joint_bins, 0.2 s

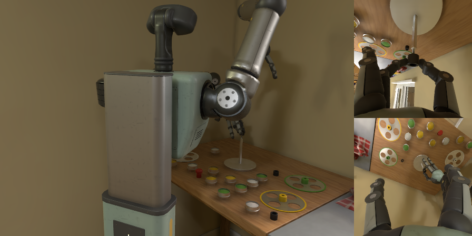R joints 160 16 -146 84 -84 66 36, 507 -238 490, 0 0 -100, 0 100 0, 126, tips 0 -75 145, 23 74 147, 0 74 147, -23 74 147. L joints 96 2 -99 58 -55 29 -27, 626 -157 188, -5 -56 -83, 100 -7 -1, 19, tips 0 20 144, 23 -88 141, 0 -17 146, -23 -88 141. Torso joints 714. Base. Camera -836 -468 582, 88 41 -22, 42 -91 1

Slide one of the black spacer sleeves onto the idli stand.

128 128 128 128 128 128 128 255 128 128 128 128 128 128 128 128 128 128 128 128 124 128 127 128 131 126 127 8 128 128 128 128 128 128 128 128 128 128 128 128 128 128 128 128
